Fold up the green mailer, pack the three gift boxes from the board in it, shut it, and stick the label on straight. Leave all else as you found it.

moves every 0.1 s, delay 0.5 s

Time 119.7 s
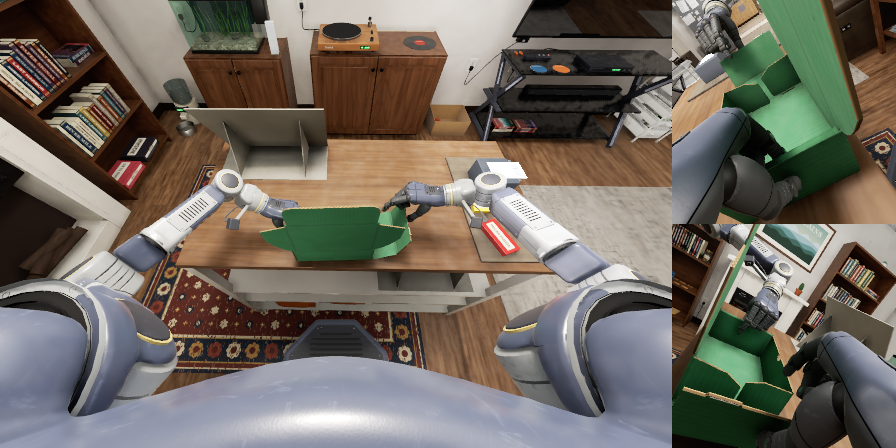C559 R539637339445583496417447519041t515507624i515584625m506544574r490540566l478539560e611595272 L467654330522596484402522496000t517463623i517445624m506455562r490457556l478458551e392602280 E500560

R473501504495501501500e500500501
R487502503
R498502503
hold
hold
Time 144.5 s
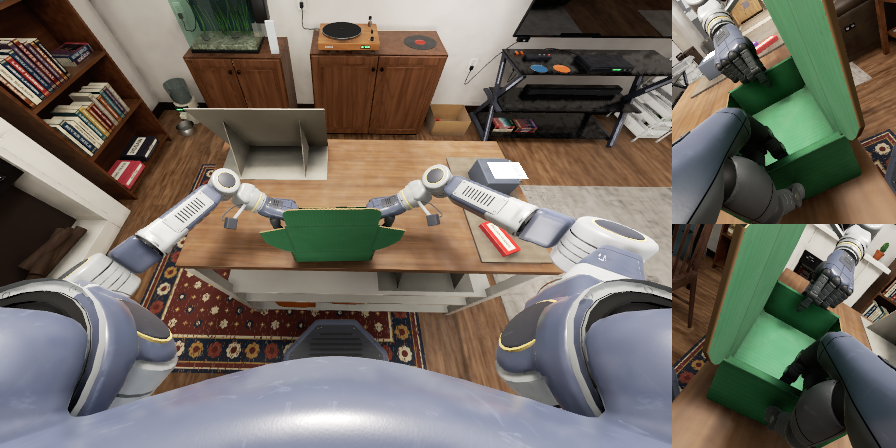C559 R524652331479596482402479501015t516527623i516568625m507545565r490542558l478540552e606588290 L466652330522596483403521493015t517474624i517433625m506455564r490458558l478459553e392602278 E500560

R513472503500503499500l500500501 L486472502500497501500i500499500
R528481505499507498500r500499501 L471481503499493502500
R543489506499510498500r500499501e525483463 L457489504499490502500l500500501
R549492507499512497500e525481459 L451493504499488503500
R550493507499512497500e521483460 L450493504499488503500
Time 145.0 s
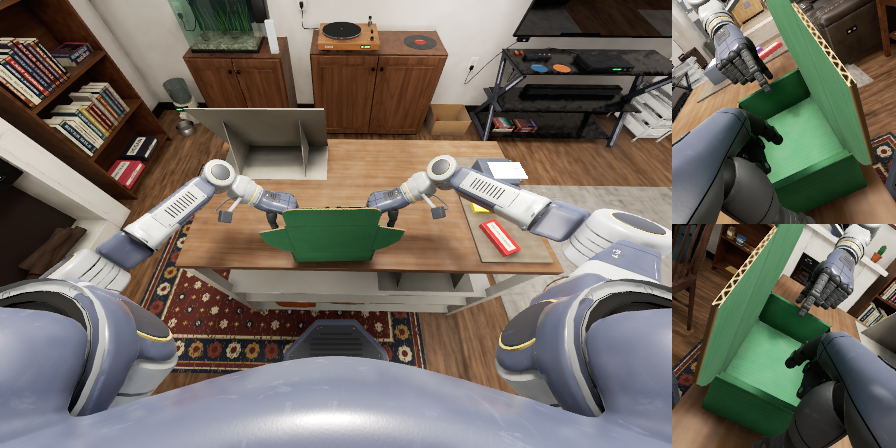C559 R524643331479596483402479501057t515497624i515596626m506543574r490541564l479539559e608582291 L466643330522596483403521493057t515502624i515404625m506456573r490460565l478461558e389597279 E500560

R550494507499512497500e518485460 L450493504499488503500
R546494507500511497500e515486462 L453494504499489503500
R528497505500506498500 L472497504499494502500
R510500503 L491500503
hold
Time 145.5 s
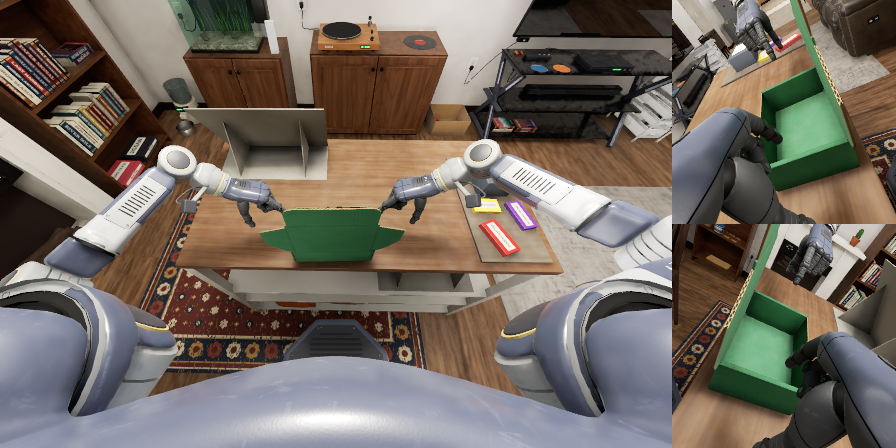C559 R542632333481597485403483516058t515497624i515597626m506543574r490540566l478539560e617573281 L448632330521597486404518479058t515503624i515403625m506457574r490459566l479461560e381591270 E500560

hold
hold
hold
R501502501 L499501501
R501502501 L499501500
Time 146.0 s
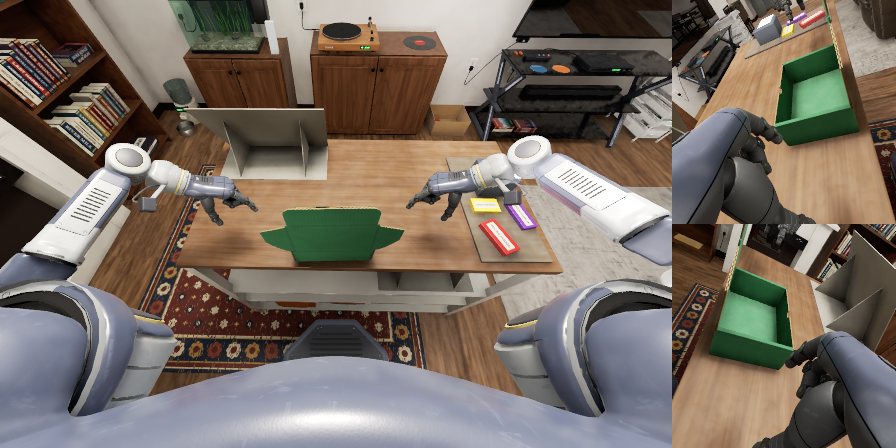C559 R560628335482598487406487530058t515497624i515597626m506543574r490540566l478539560e621570272 L430629331519597488408514464058t515503624i515403625m506457574r490459566l479461560e377588262 E500560

hold
hold
hold
hold
Rt500498500i501503500m500501510r500499504
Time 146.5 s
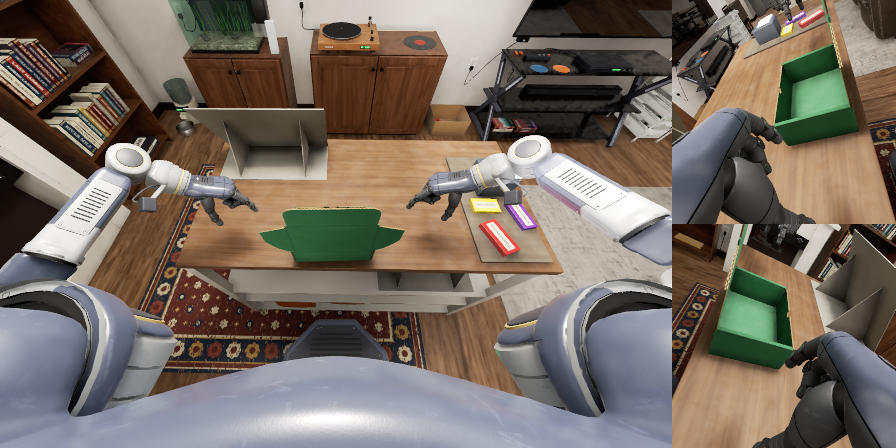C559 R560628335482598487405487530058t515497624i515597626m506543574r490540566l478539560e621570271 L430629331519597488407514465058t515503624i515403625m506457574r490459566l479461560e377588262 E500560

Rt500495499i503506499m499508529r499499521l501497511
Rt500492499i505507499m498535546r497522548l500508536
Rt500493499i505506499m498554539r497553551l494539547
Rm499548520r498565531l492561531
Rm500526504r500540508l493555506
Rm500514499r501517498l499525496
Rr500508498l501510496
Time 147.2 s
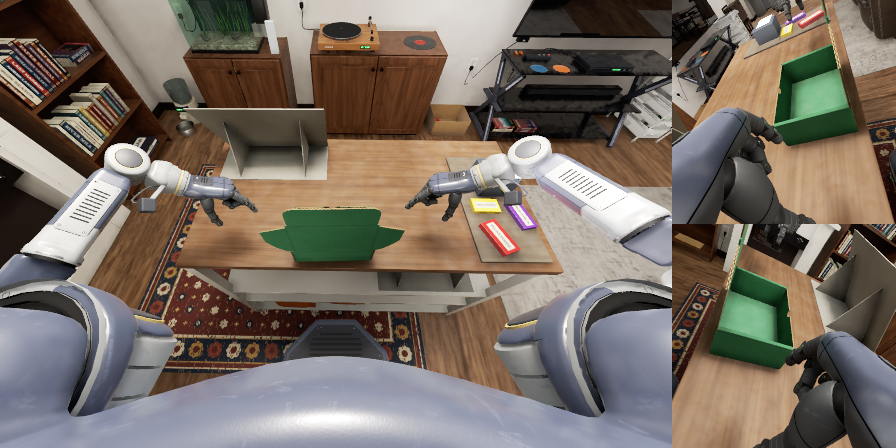C559 R560629334482598487405487530065t515494624i517601625m505546595r490538580l479536567e621570271 L430629331519597488407514465058t515503624i515403625m506457574r490459566l479461560e377588261 E500560

Rl500505497
Lt500502500i501498500m499499510r500501504
Lt500505500i503494500m499492530r499501521l502504511
Lt500508499i505492499m498465546r497478548l499493535
Lt500507499i505494499m499446538r496447550l495462547
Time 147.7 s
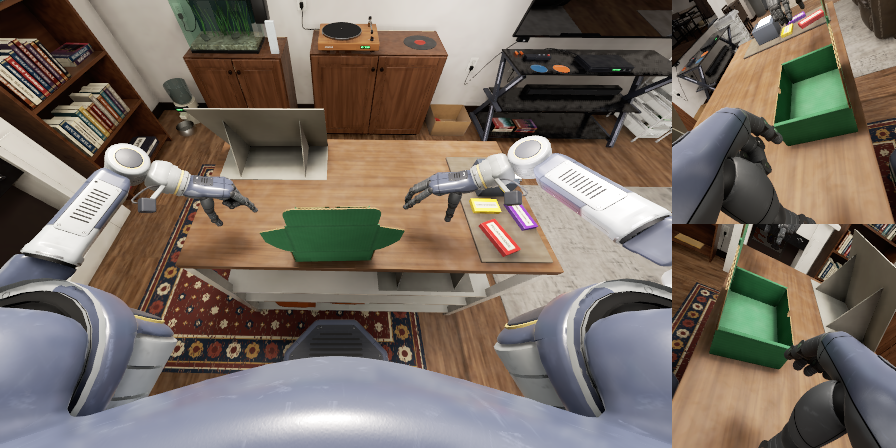C559 R560629334482598487405487530096t515488623i521606624m504603625r488602623l472600605e621570271 L430629331519597488407514465058t515503624i515403625m506457574r490459566l479461560e377588261 E500560

Li502497499m499453519r498435530l491439531
Li501499500r500460508
Lm500486500r501483498l499475496
Lr500493499l501489496
Lr500494499
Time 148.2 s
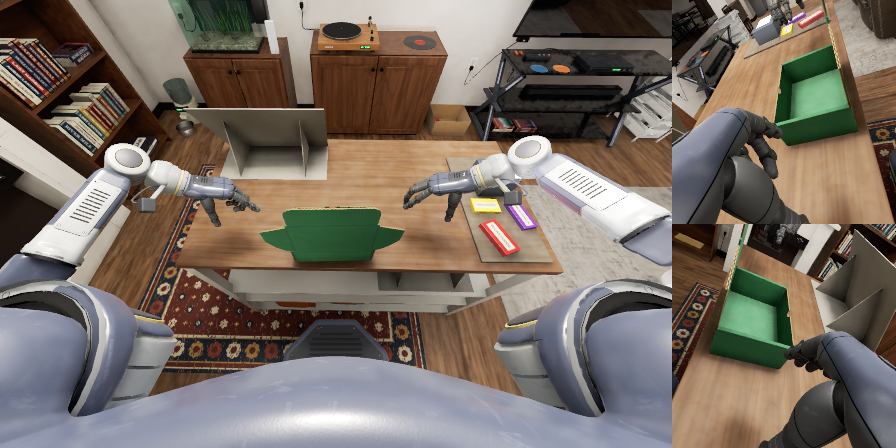C559 R560629334482598487405487530096t515488623i521606624m504606625r487607622l472602604e621570271 L430629331519597488407514465078t515510624i519396625m505437616r489452605l480461586e377588261 E500560

Ll500495497
Ll499496498
hold
Ll500499500 B501495492
B502486477
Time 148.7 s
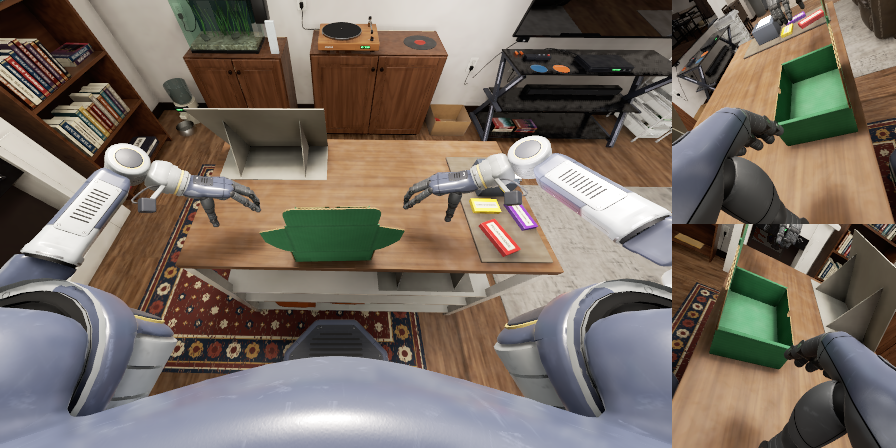C559 R560629334482598487405487530096t515488623i521606624m504606625r487607622l472602604e621570271 L430629331519597488407514465096t516512623i521394624m504395625r487395622l473400605e377588261 E500560

R503502502 B503475459
B503466447
R507503502500501501500 L506500503500500501500 B503462441
B503463442
B503469450
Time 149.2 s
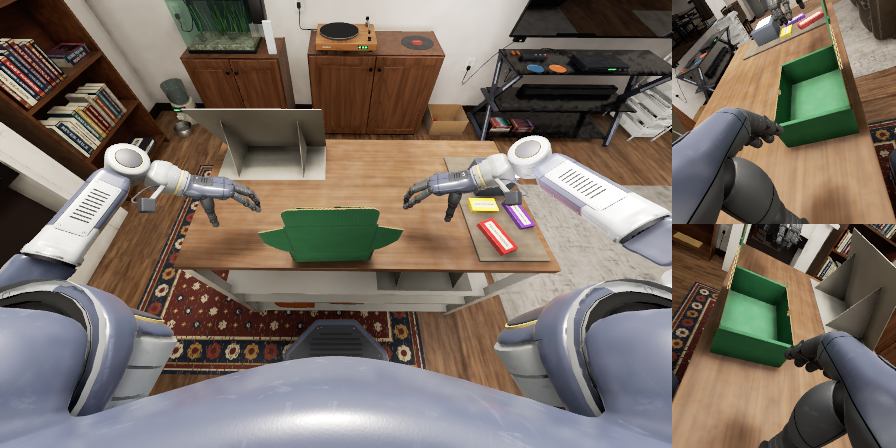C559 R561628335483598487405487530096t515488623i521606624m504606625r487607622l472602604e621570272 L430629331520597488408514465096t516512623i521394624m504394625r487393622l472396602e378588260 E500560

L494502500 B502478464
B501489482
hold
hold
hold
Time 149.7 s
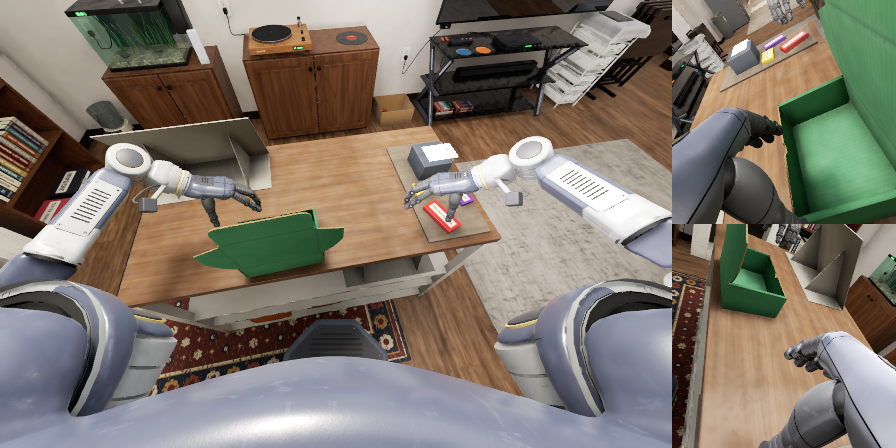C559 R560629334482598487406486531096t515488623i521606624m504606625r487607622l472602604e617570272 L430628331518598488407513465096t516512623i521394624m504394625r487393622l472396602e373588258 E500560

hold
hold
hold
hold
hold
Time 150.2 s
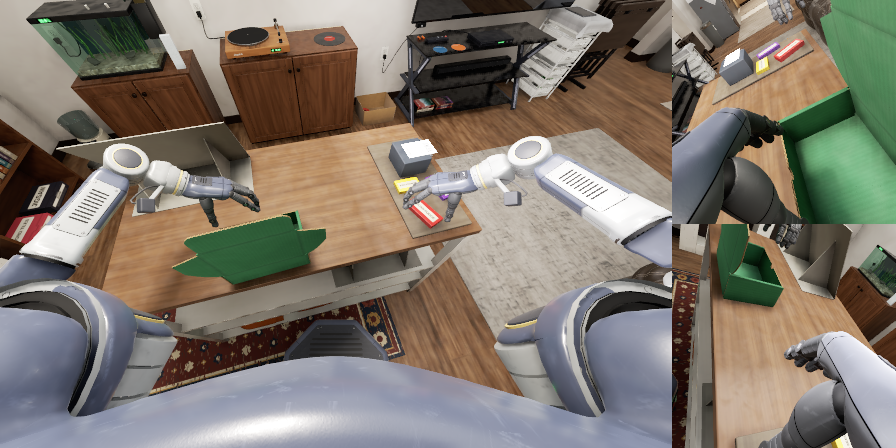C559 R560628334483598488406487530096t515488623i521606624m504606625r487607622l472602604e622569271 L430629331519597488408514464096t516512623i521394624m504394625r487393622l472396602e378588261 E500560

L499502502
R500502502
hold
hold
hold
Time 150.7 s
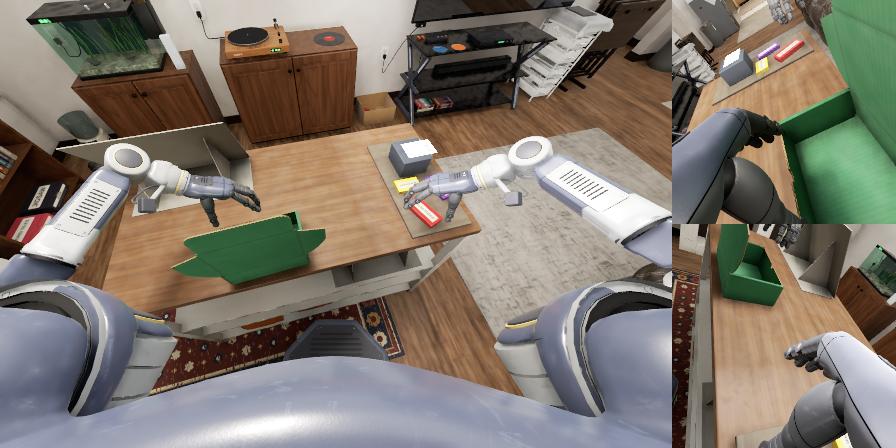C559 R560628334482598487406487530096t515488623i521606624m504606625r487607622l472602604e621570271 L430628331519597488408514464096t516512623i521394624m504394625r487393622l472396602e377588261 E500560

hold
hold
hold
hold
hold
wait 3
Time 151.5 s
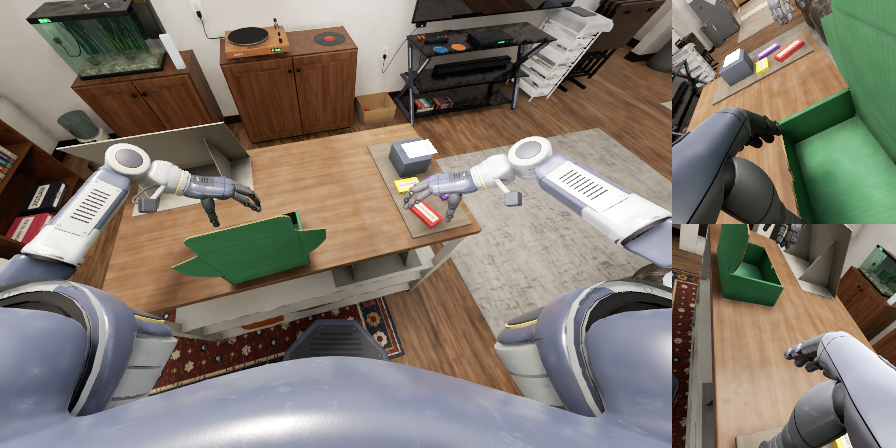C559 R560629334482598487406487530096t515488623i521606624m504606625r487607622l472602604e621570271 L430629331519597488408514464096t516512623i521394624m504394625r487393622l472396602e377588261 E500560

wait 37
R500501502e503511481
Re500526479
Re497531479
Re495531480
Re493531482
Re490533483
Re490528485
hold
hold
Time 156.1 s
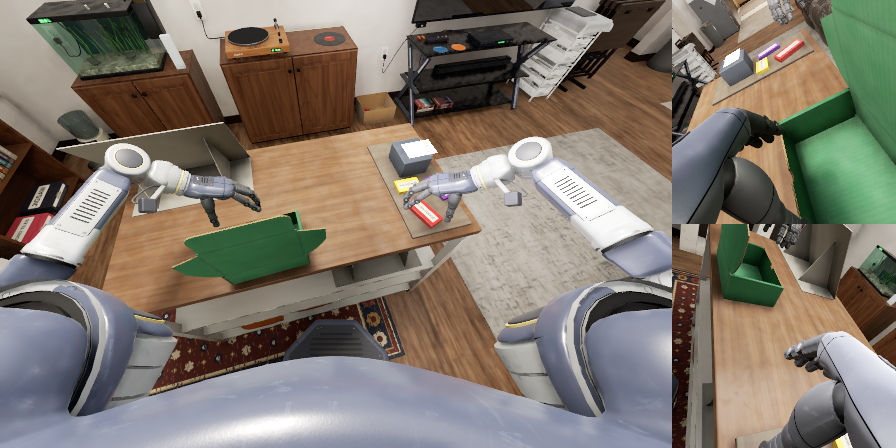C559 R560629334482598487406487530096t515488623i521606624m504606625r487607622l472602604e620580269 L430629331519597488408514464096t516512623i521394624m504394625r487393622l472396602e377588261 E500560

R501502502
hold
hold
hold
hold
